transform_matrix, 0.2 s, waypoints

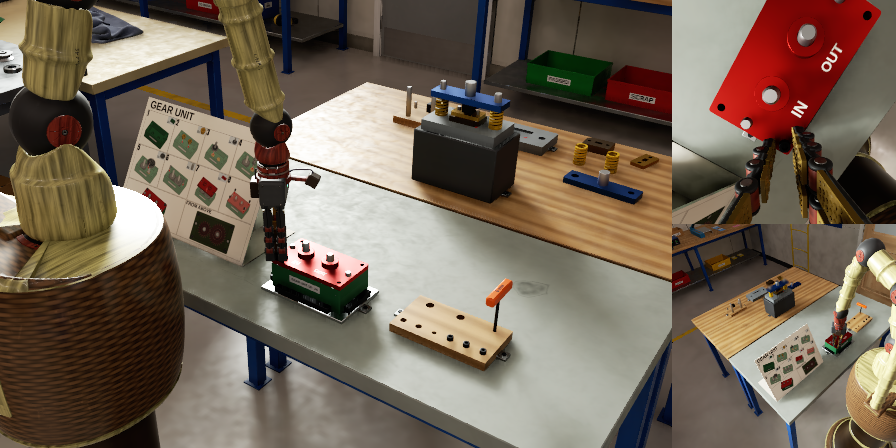R 432 -98 98, 1 0 -100, -78 -62 0, 19. Base. Camera -575 -1124 981, 66 56 -50, 65 -76 0
matrix: 0.620 -0.785 0.006 0.432 -0.785 -0.620 -0.003 -0.098 0.007 -0.003 -1.000 0.098; gripper: 0.019
base: 0.000 0.000 0.000

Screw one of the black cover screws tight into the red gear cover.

matrix: 0.846 -0.533 0.006 0.432 -0.533 -0.846 -0.001 -0.098 0.006 -0.002 -1.000 0.098; gripper: 0.000
